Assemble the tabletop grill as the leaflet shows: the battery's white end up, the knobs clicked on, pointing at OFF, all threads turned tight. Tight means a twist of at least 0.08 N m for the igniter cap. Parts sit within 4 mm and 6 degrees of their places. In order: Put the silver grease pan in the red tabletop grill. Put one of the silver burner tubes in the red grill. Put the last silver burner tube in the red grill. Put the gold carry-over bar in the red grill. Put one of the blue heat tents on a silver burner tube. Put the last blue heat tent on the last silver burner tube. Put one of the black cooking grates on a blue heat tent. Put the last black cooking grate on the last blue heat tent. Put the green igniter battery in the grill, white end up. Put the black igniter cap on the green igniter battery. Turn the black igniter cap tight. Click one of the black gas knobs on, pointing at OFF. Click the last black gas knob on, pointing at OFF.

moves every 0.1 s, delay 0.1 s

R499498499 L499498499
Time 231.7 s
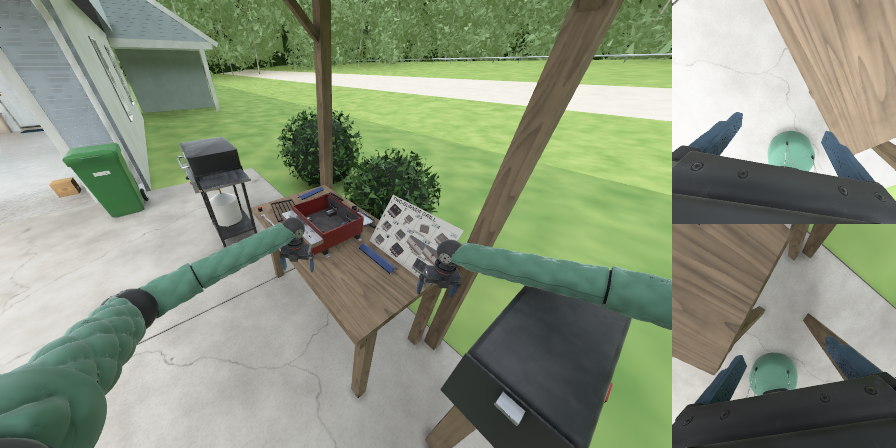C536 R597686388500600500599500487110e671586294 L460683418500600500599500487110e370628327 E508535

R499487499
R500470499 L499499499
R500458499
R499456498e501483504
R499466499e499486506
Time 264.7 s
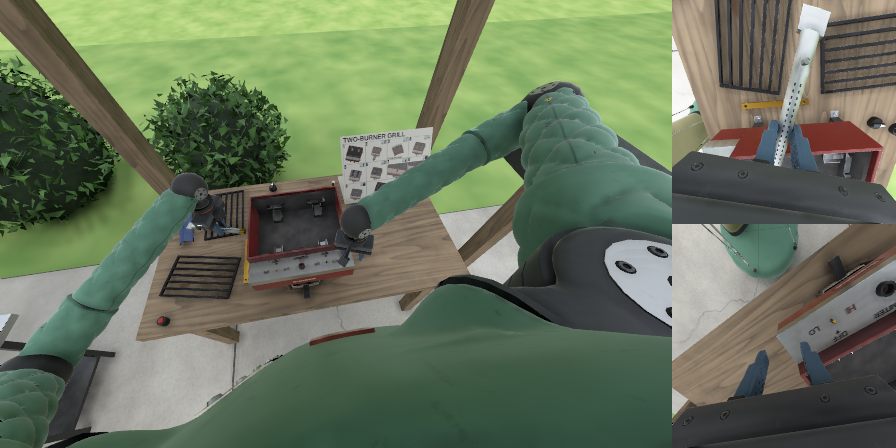C556 R515675331500600502402500519045e622570372 L399672356500600501512499599018e349639238 E479556

B528523455
B523519462
B520517467
B515513476
B510508484
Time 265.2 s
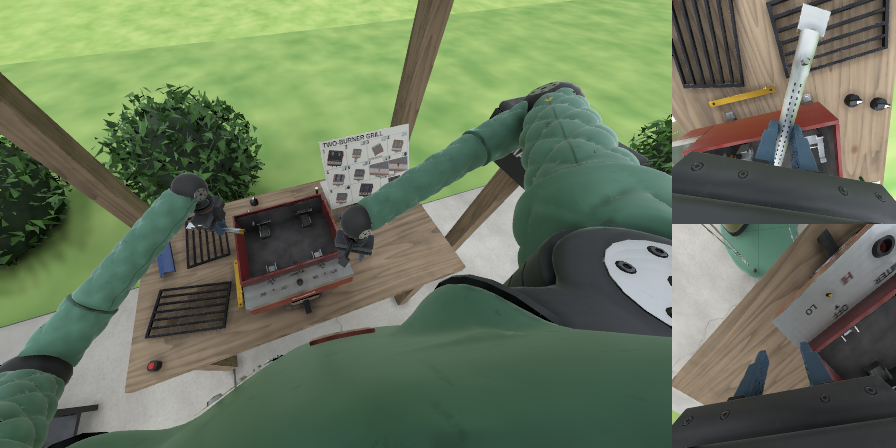C557 R516675331500600502402500519045e624570370 L400672356500600501512499599018e348639242 E479556

B504503492
hold
hold
hold
hold
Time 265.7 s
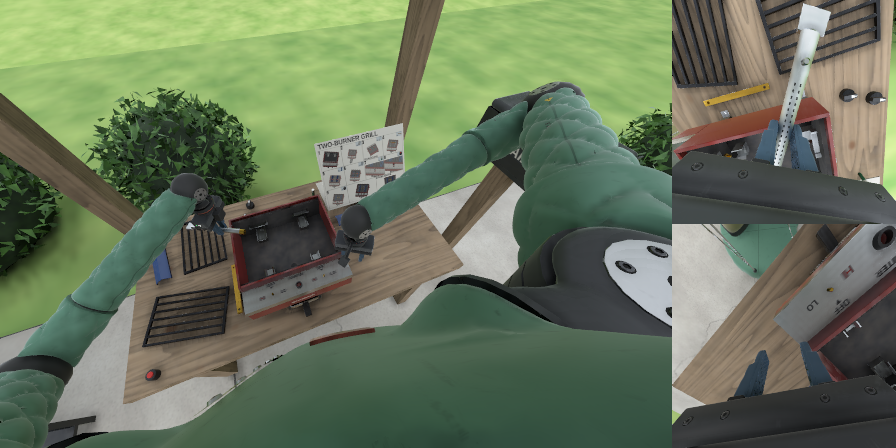C556 R515675331500600502402499519045e623570371 L399672356499600501512499599018e347639242 E479556

hold
L509500496500509500500
L521500491500520500500
L532500487500529500500
L537500486500534500500
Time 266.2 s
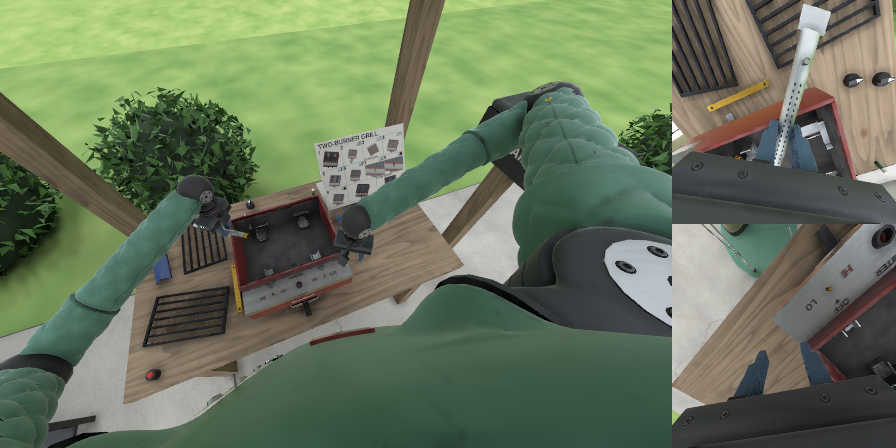C557 R515675331500600502402500519045e623570370 L407673353500600501537499593018e347638243 E479556

L540501485500536500500
L539501486500536500500
L540502486500537500500e503495518
L537505486499534500500e503495518
L527518489499526500500
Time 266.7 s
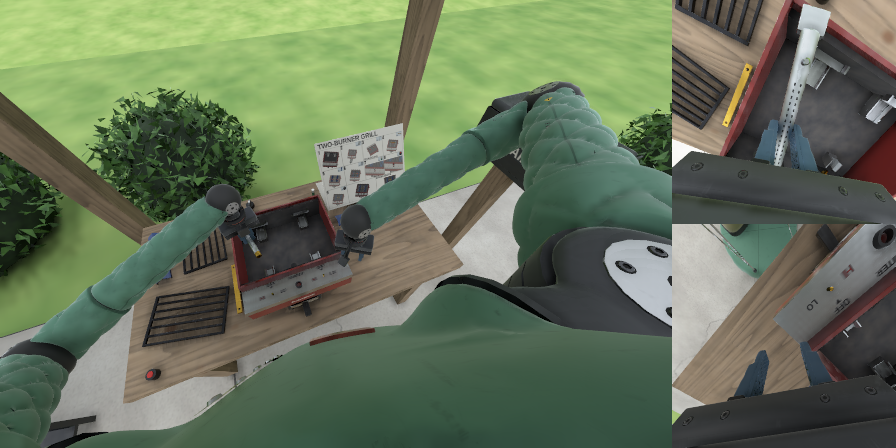C557 R515675331500600502402500519045e623570371 L429675346499600501587500549018e348636250 E479556

L515530493500515500500
L506533496500506499500
L501528497
L500514499501500500500
L500504499
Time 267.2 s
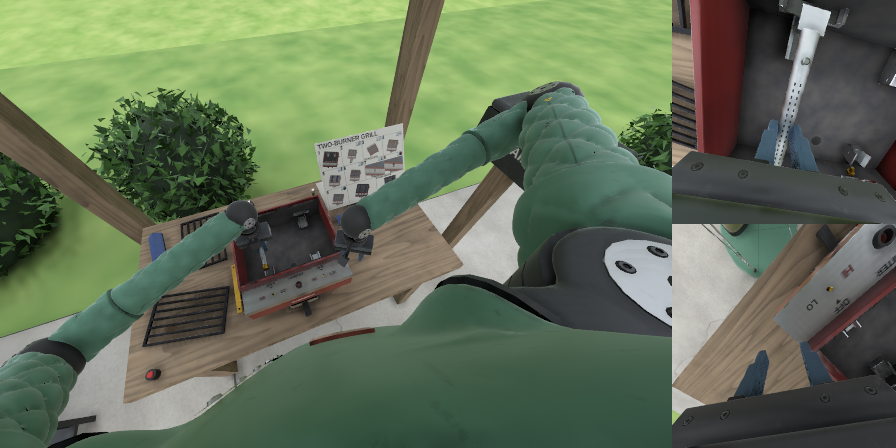C557 R515675331500600502402500519045e623570371 L433690345500600500593500536018e351640249 E479556

hold
hold
L500507498
L500517498
L500525498
L500528498
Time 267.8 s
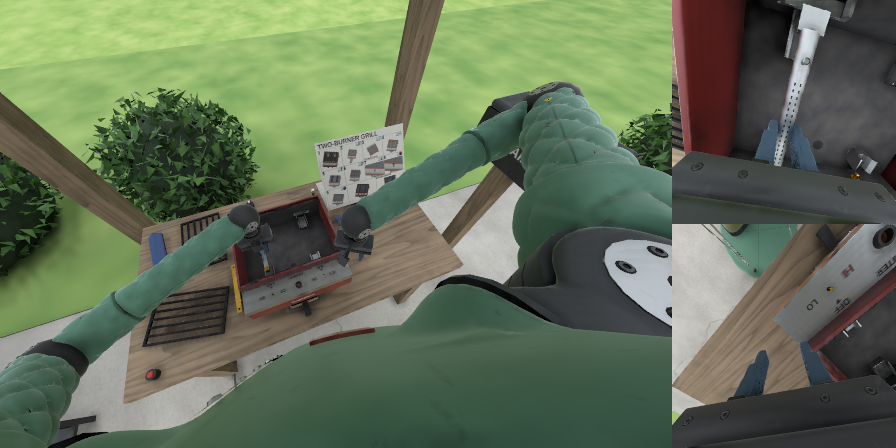C557 R515675331500600502402500519045e623570371 L433695345500600500593500536018e352642247 E479556

L500523498
L500515497
L502506494
L503501490
L503498488e498499498
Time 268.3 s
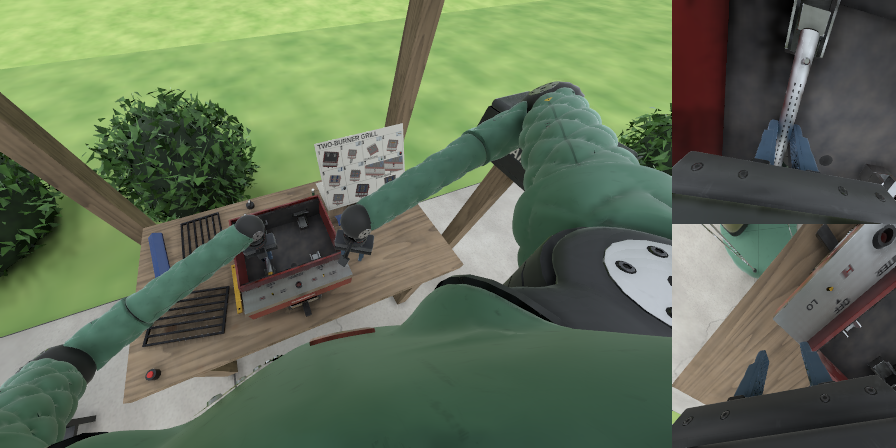C557 R515675331500600502402500519045e623570370 L434705343500600501593500536018e354645245 E479556

L503498488e498499499
L502498492
hold
hold
hold
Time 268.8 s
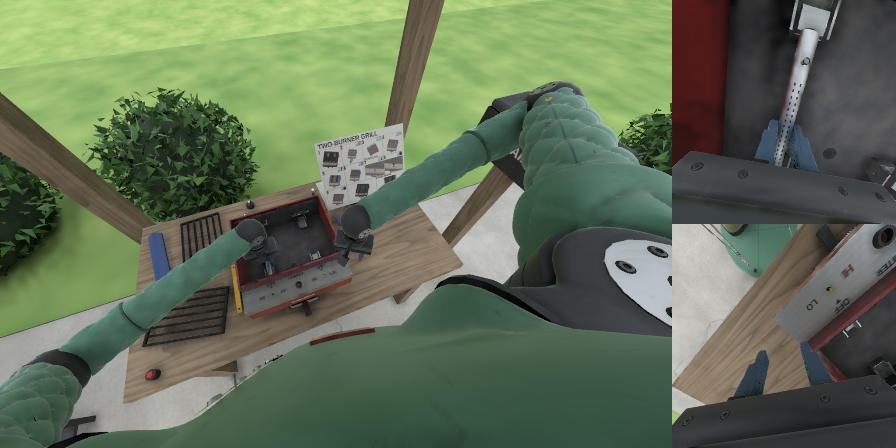C557 R515675331500600502402500519045e623570370 L435704340500600501593500536018e353644243 E479556

L501499497500500499522
hold
hold
hold
L499497500
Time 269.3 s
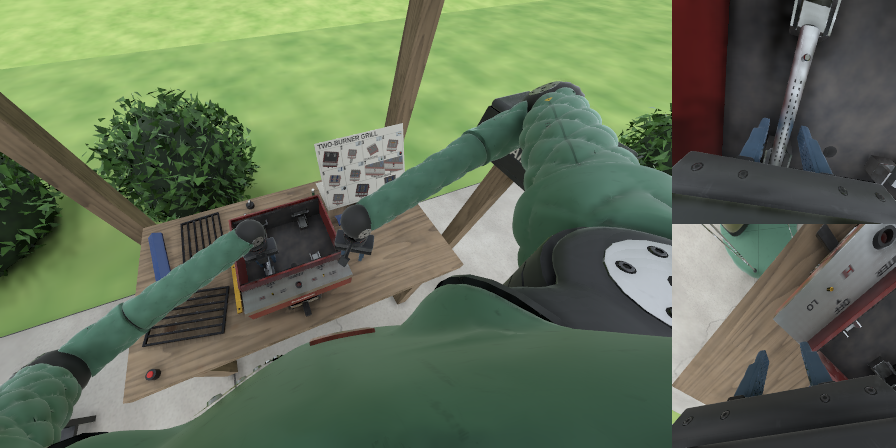C556 R515675331500600502402500519045e623570371 L435704340500600501593499536040e353644244 E479556

L499485500
L500470499
L500456499
L499448500500501500491
L499448506500505500500e493483521
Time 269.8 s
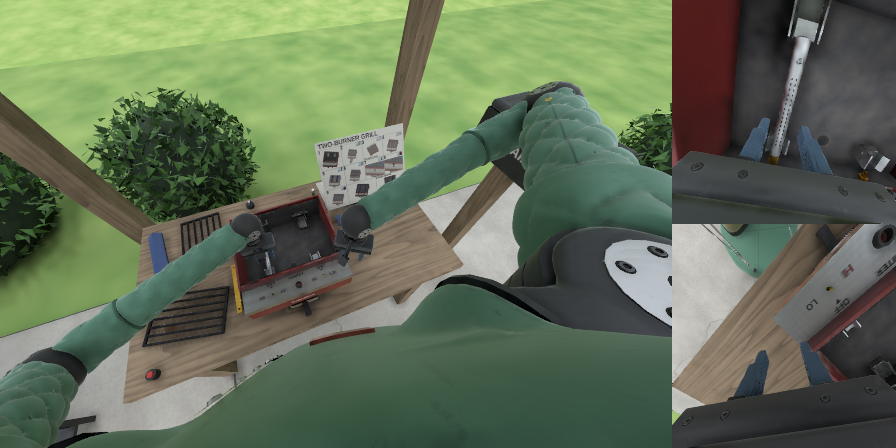C557 R515675331500600502402500519045e623570370 L435690340501600501593499536040e350640246 E479556

L498455515499511499500e494481527
L496472532499522497500e498481534
L495488547499532495500e503481540
L495495554498537494500
L495497554499538494500
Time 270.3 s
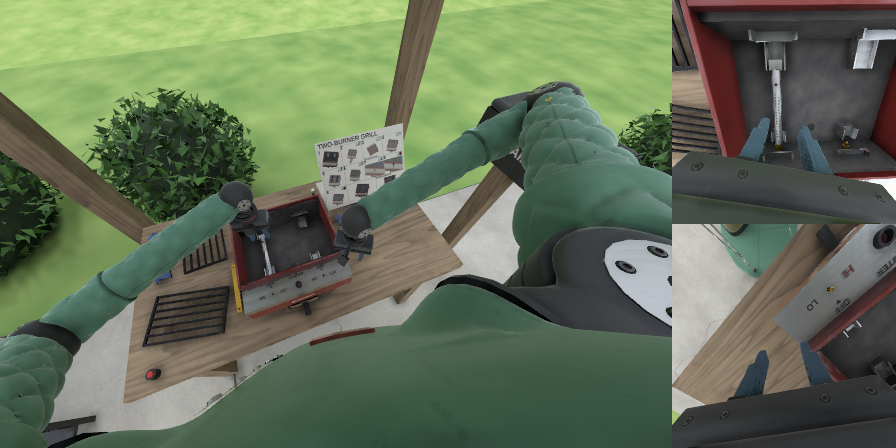C556 R515675332500600502402500519045e623570371 L434675357506600498600494498031e349630264 E479556

L495497552499537494500
L494496551499537495500
L494497551499537495500
L494499550499536495500
L493504550498536496500
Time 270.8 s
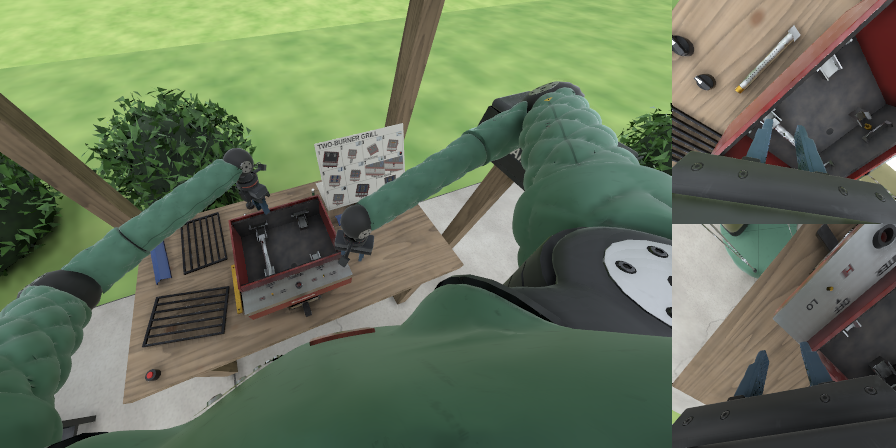C557 R515675331500600502402500519045e623570370 L431674385512599488573483434031e358620287 E479556

L493511547498534497500
L495527534498526498500
L496543520499516499500
L498552507500507500500e527513512
L499552500e524515506
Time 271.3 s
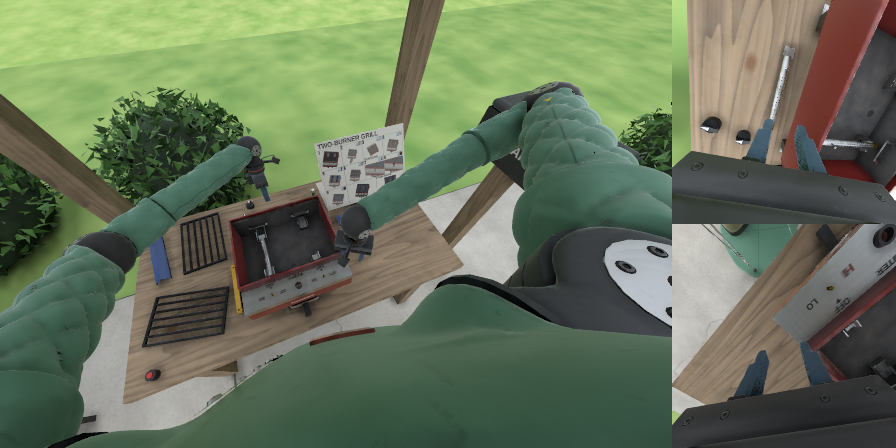C557 R515675330500600502402500519045e622570369 L428688404509597478535476409031e372618301 E479556

L499547496e522516504
L499535497
L500520498
hold
hold
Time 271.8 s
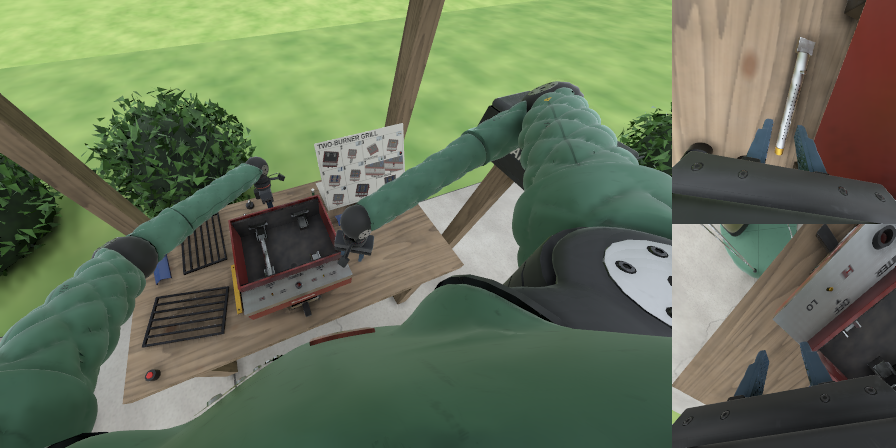C557 R515675330500600502402500519045e622570370 L428707404508597478534477409031e377623301 E479556

hold
L499507490
L498517482501500500500
L499523484
L501525490
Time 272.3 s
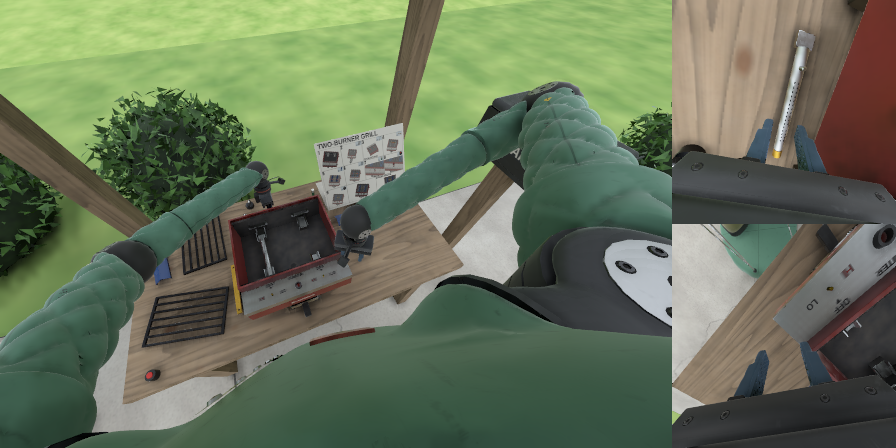C557 R515675330500600502402500519045e622570370 L427711401508597479534478409031e375625298 E479556

L501523494
L501519495
L501510497
L500502498
L499499498500500500469
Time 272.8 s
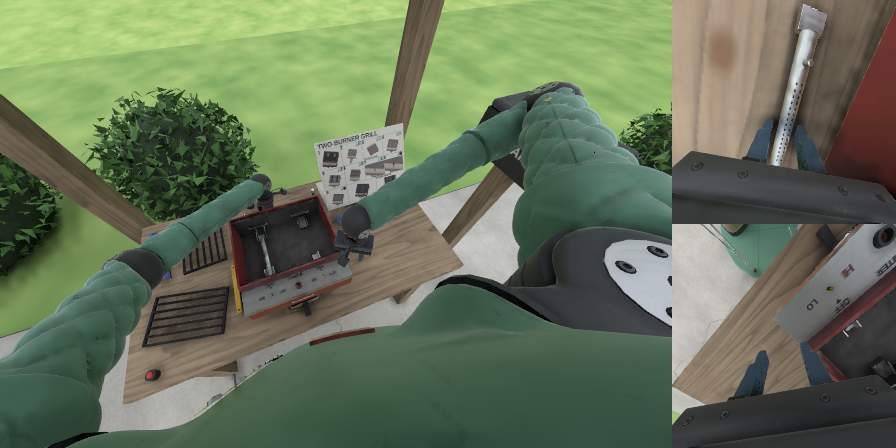C557 R515675331500600502402500519045e622570370 L428722398508598479535478409031e378630296 E479556

hold
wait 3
L500498499
hold
hold
L500484499
